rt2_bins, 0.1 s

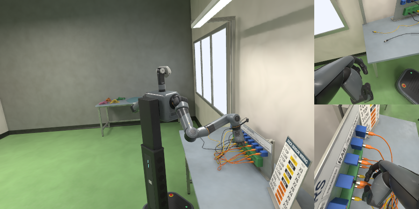R 341 -600 170, 60 13 -79, -64 -50 -58, 1, tips 16 33 107, 25 56 109, 6 45 64, -14 42 56. L 380 412 195, -38 -16 -91, -89 35 31, 13, tips 18 -26 108, 26 -67 108, 6 -44 75, -13 -41 67. Base. Camera -991 -1385 849, 56 80 -22, 80 -59 -9

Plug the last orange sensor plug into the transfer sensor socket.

0 129 128 128 128 128 128 255 128 128 128 128 128 128 128 128 128 128 128 128 128 128 128 128 128 128 220 128 128 128 128 128 128 128 128 128 128 128 128 128 128 128
